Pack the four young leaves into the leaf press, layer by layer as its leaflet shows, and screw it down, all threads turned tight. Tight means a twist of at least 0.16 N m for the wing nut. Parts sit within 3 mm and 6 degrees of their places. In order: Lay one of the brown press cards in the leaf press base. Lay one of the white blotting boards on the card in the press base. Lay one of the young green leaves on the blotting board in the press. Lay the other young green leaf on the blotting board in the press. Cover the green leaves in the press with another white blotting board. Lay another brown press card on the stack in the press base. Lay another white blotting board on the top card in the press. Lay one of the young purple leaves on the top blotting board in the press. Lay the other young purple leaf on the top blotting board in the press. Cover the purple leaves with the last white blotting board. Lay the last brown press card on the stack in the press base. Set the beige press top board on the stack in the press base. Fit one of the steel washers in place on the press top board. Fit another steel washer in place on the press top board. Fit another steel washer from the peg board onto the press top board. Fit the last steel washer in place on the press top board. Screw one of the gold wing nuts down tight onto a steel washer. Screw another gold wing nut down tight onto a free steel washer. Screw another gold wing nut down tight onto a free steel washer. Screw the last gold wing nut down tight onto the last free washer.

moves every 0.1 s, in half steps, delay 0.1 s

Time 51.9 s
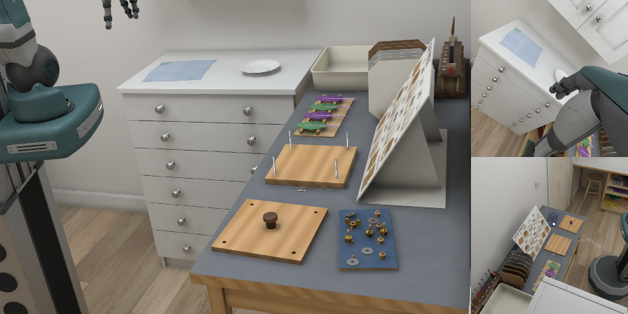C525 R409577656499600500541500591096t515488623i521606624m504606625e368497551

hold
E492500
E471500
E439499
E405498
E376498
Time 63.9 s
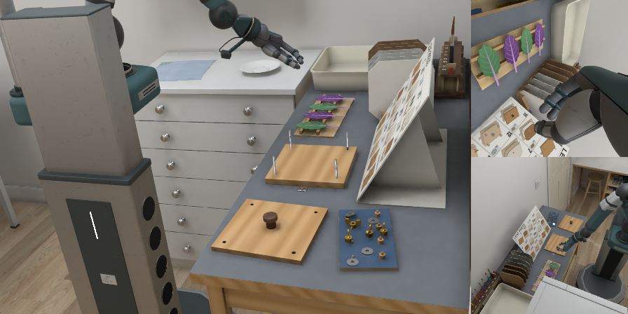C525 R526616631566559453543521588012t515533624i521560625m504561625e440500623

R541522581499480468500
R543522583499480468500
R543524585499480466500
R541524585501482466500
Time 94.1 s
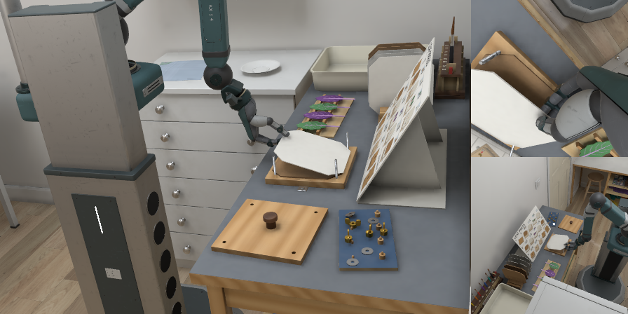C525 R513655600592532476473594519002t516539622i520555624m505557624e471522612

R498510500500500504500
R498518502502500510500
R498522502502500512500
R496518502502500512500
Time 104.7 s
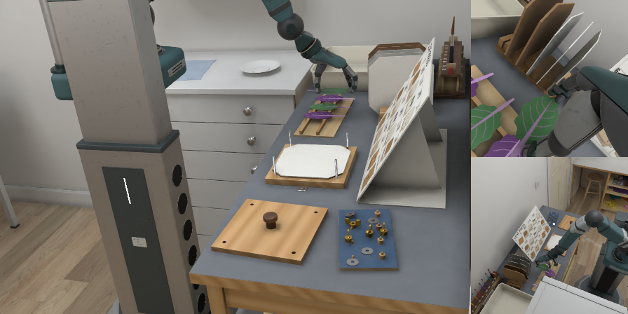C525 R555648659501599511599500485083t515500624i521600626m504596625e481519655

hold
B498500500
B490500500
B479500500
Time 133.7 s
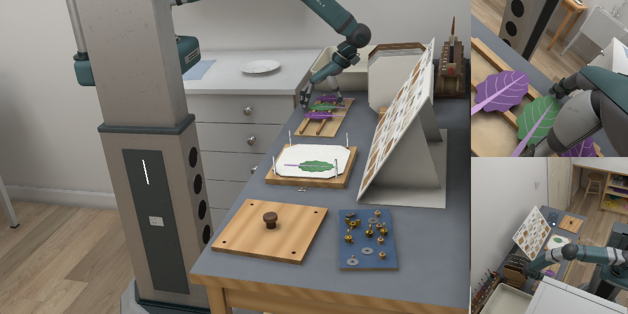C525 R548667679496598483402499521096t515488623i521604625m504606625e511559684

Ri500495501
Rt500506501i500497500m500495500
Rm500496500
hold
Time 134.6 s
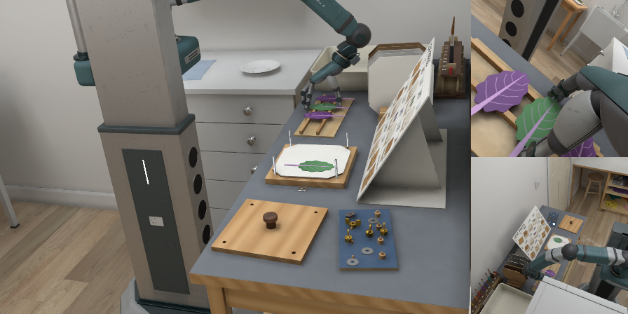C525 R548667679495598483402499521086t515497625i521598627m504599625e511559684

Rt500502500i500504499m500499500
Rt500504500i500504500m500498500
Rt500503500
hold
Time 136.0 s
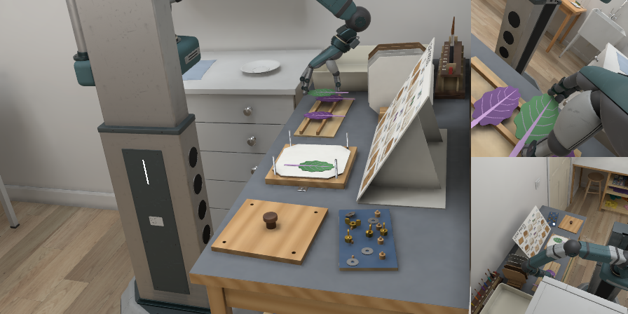C525 R548652679496598483402500521082t515501624i521600626m504595625e508548684

R506440512476530483500
R508464518467544475500
R511482520467552471500
R512492518469556469500
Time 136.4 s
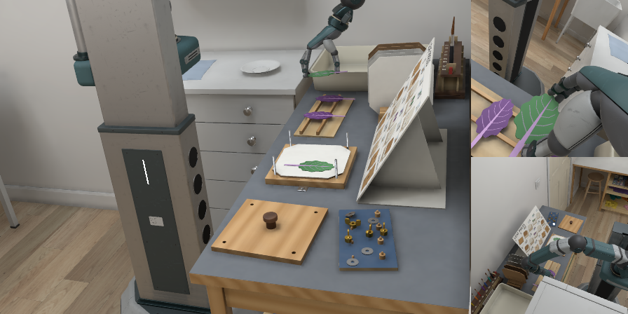C525 R550639680503595468409515538082t515501624i521600626m504595625e503536686

R512494516473558469500
R512494516477562469500
R514494516479564469500
R514494514483564468500
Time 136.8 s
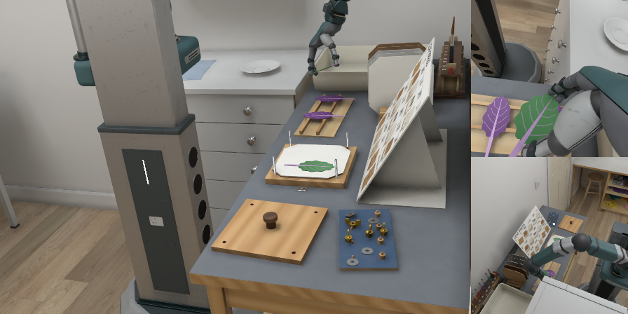C525 R552638684505585447438544565082t515501624i521600626m504595625e499530689

R514494512487564470500
R516492512491564470500
R516494512495566470500
R514500512499566470500
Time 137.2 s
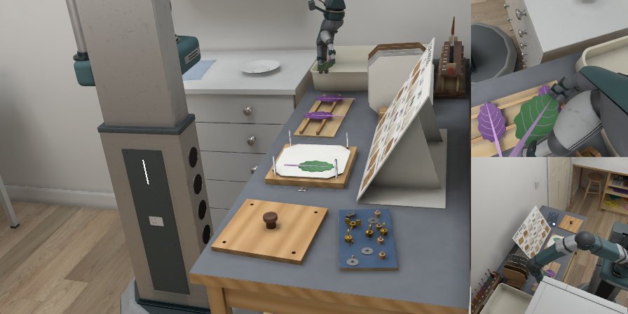C525 R555636686496579439484560579082t515501624i521600626m504595625e495525689

R514504512501568470500
R514510510505568472500
R514514510509566472500
R514516510511566472500
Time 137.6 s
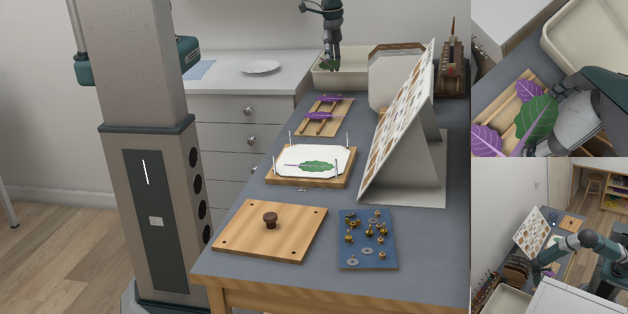C525 R558637689485581443528558576082t515501624i521600626m504595625e492521689

R512516512515566474500
R510518512517566474500
R510518510521564473500
R510518508523562473500
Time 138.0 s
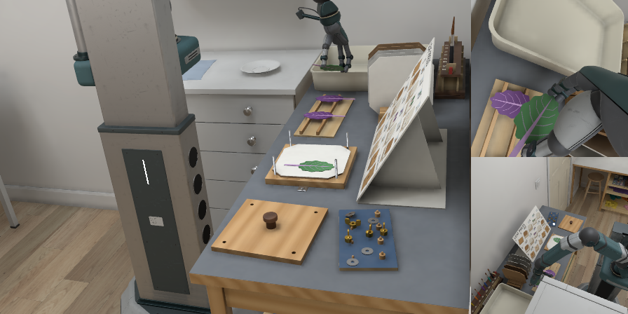C525 R561641692477590463575540553082t515501624i521600626m504595625e491519688

R510518508527562473500
R508518508531562473500
R508518508533560473500
R508516508535558473500
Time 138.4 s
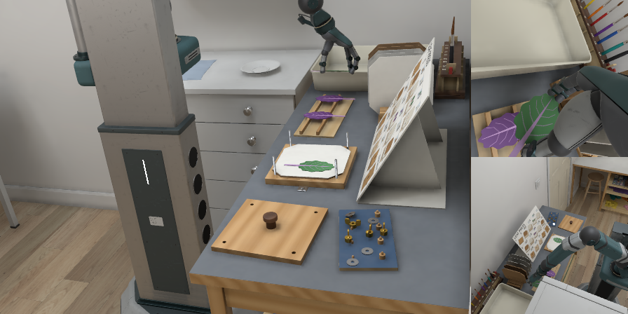C525 R563645694485598490597517518082t515501624i521600626m504595625e490519687

R506512508535552475500
R504506504524532483500
R500502502510512494500
R500500500
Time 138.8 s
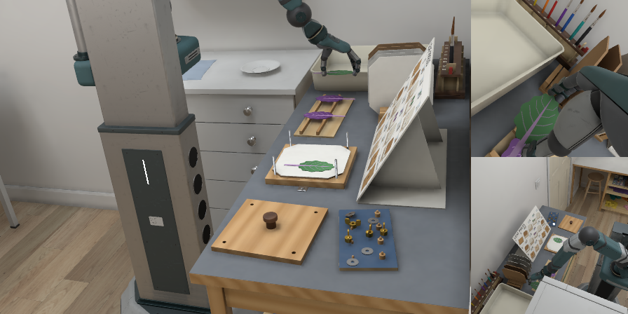C525 R565647697502599515599500486082t515501624i521600626m504595625e491520686

hold
hold
B495500500
B487500500
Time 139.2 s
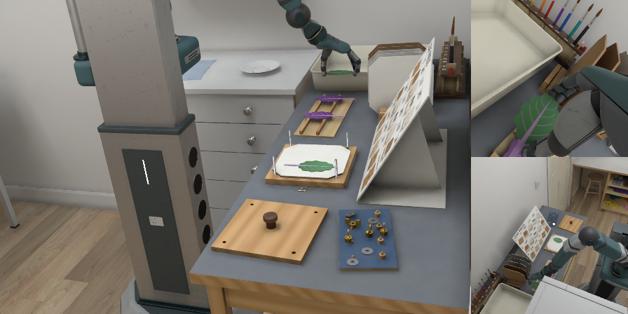C525 R565648696502599516599500485082t515501624i521600626m504595625e491520686

B476500500
B467500500
B458500500
B450500500
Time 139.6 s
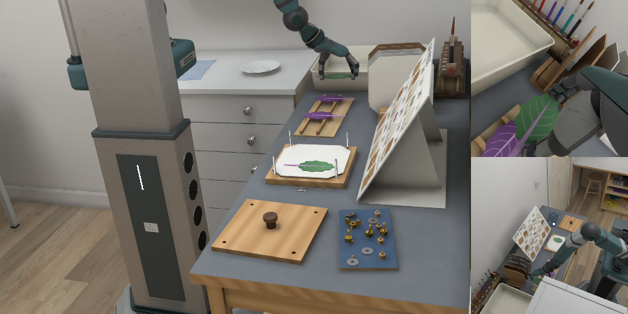C525 R562648686502599516599500485082t515501624i521600626m504595625e488520678

B443500500
B437500500
B433500500
B429500500
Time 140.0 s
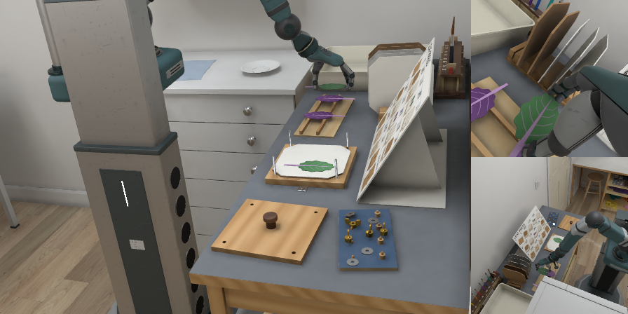C525 R553648664502599516599500485082t515501624i521600626m504595625e481520657

B427500500
B427500500
B429500500
B431500500
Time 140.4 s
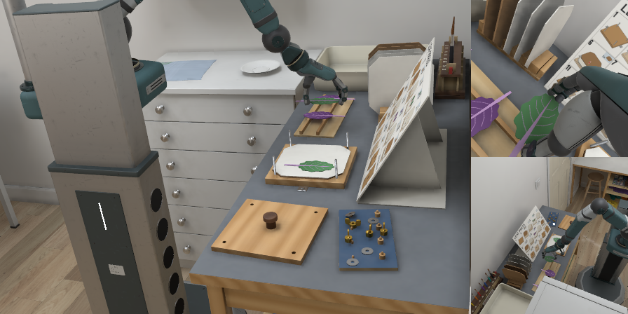C525 R543647635502599516599500485082t515501624i521600626m504595625e471520629

B435500500
B440500500
B447500500
B455500500
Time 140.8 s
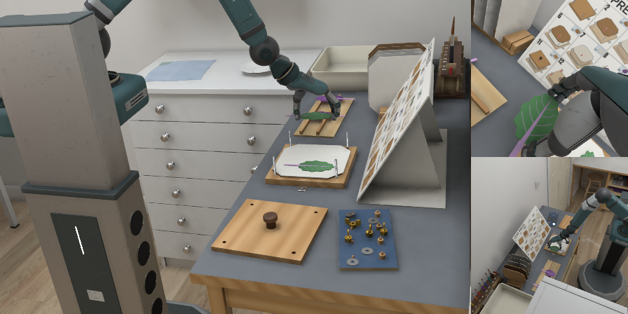C525 R535647613502599516599500485082t515501624i521600626m504595625e462520603

B463500500
B472500500
B482500500
B492500500
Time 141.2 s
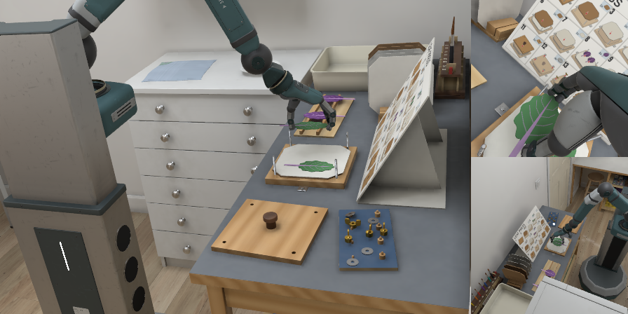C525 R530647597502599516599500485082t515501624i521600626m504595625e456520588

hold
hold
hold
hold
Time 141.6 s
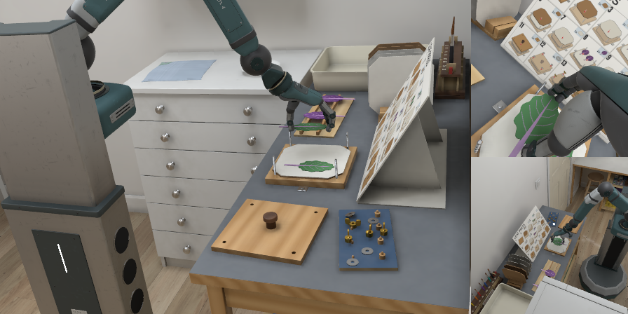C525 R530648596502599516599500485082t515501624i521600626m504595625e455520586

R514528490502504500500
R529554479502508500500
R531564475504510500500
R525554479504508500500
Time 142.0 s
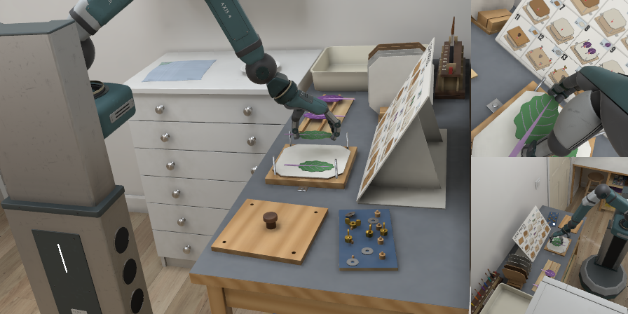C525 R533655594503598517598501481082t515501624i521600626m504595625e460524585

R512542488
R504530494
hold
R500504498
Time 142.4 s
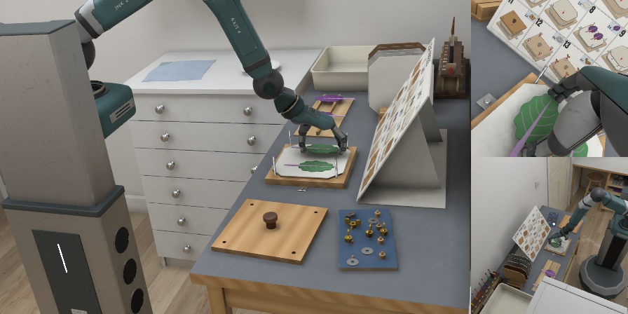C525 R536663592503598518598501479082t515501624i521600626m504595625e465532584

Rt500501500m500499500
R500500500500500500500t500499500i500501500m500501500
Rt500497500i500503499m500504500
Rt500494500i500504499m500506500
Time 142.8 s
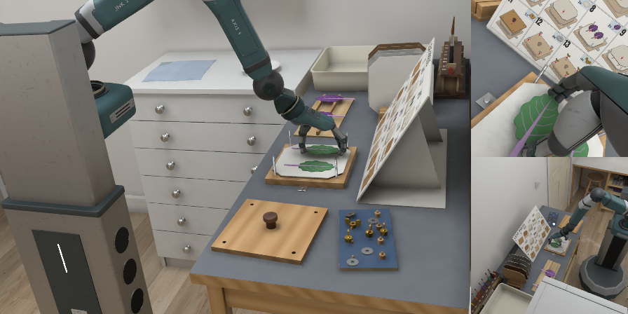C525 R536663591503598518598501479084t515500624i521601626m504596625e465533584

Rt500488499i500503499m500510500
Ri500504499
Ri500503499
Rm500501500
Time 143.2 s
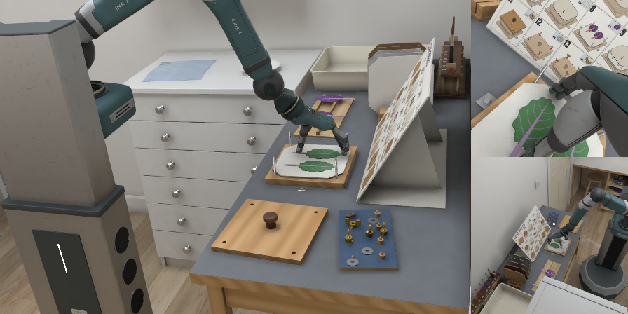C525 R536663591503598518598501479096t515489623i521604625m504605625e465533584

hold
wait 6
R500476500
R500448500
R500422500
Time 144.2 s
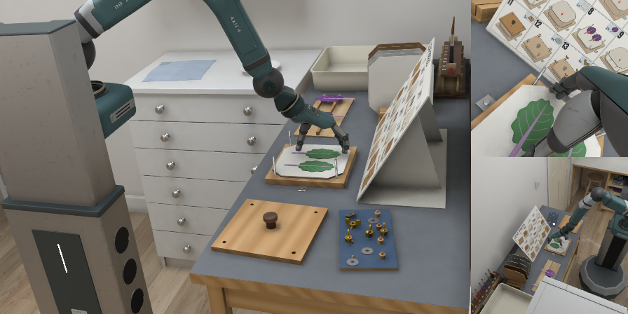C525 R536660591503598518598501479096t515488623i521606624m504606625e465532584

R500416500
R500444500
R500478500
hold
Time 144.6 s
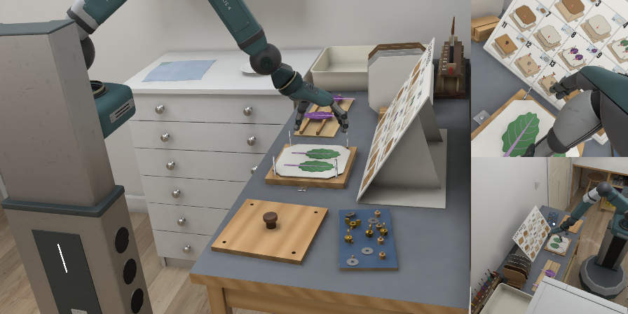C525 R536646591503598518598500479096t515488623i521606624m504606625e457522584

hold
R502496512494488494500t500510501i500495501m500494500
R505492526486476486500t500516501i500488501m500488500
R507490532482470484500t500515501i500486501m500488500
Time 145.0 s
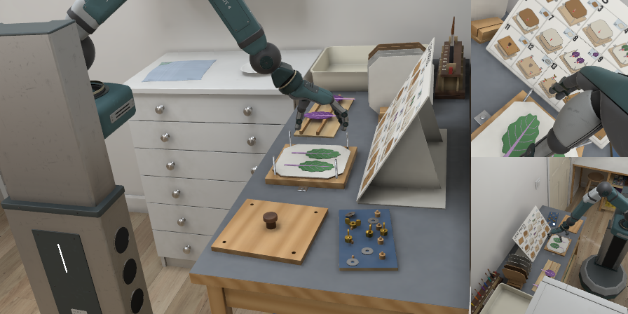C525 R536646593505599515599497484094t515493624i521602625m504603625e457521584

R507490532482472484500t500512500i500489500m500488500
R507490530482472482500t500513500i500489500m500488500
R505490532480472483500t500514500i500489500m500488500
R505490532480472483500t500513500i500489500m500488500
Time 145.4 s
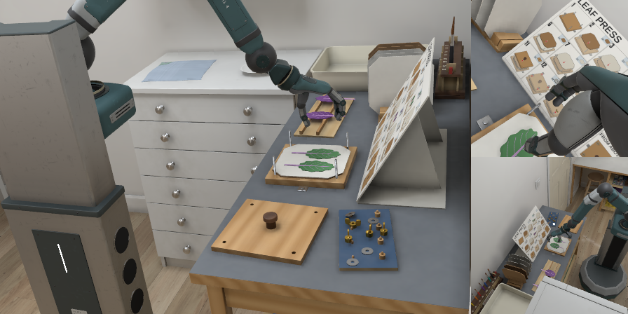C525 R538644598515599503599485506061t515511624i521586626m504587625e456521587

R507490532480474483500t500510500i500489500m500488500
R507492532480474483500t500509500i500488500m500488500
R507492532480474483500t500509500i500487500m500488500
R505492534480474483500t500509500i500488500m500488500
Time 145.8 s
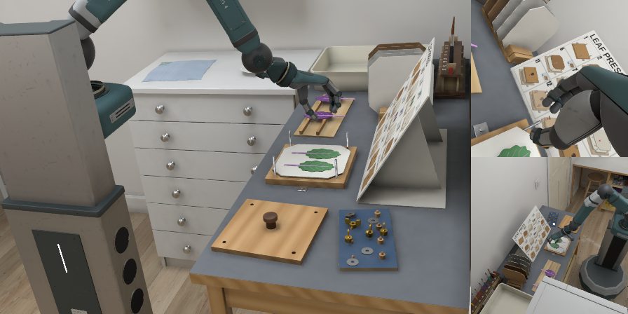C525 R540642604528596493593475528033t515524624i521571626m504572625e456521590

R505490532479476481500t500505500i500493500m500495500
R505490532477476481500t500504500i500495500m500495500
R505492532477476481500t500500499m500499500
R505492532477478481500t500501499i500497499m500498499
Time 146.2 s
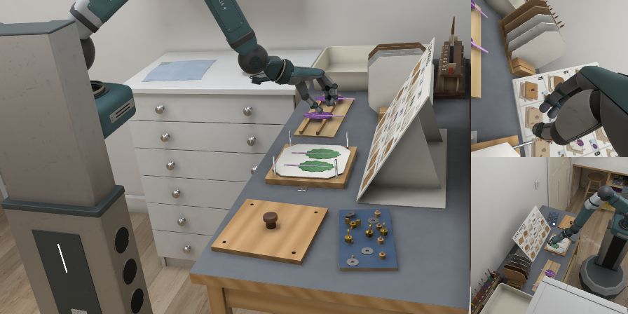C525 R542639610542589484582470548017t515530625i521561626m504563626e456522594

R505492532477478479500t500502500i500500499m500499500
R507492530477480479500t500501500i500499499m500499500
R507494532477480479500t500501500
R507492532477480477500
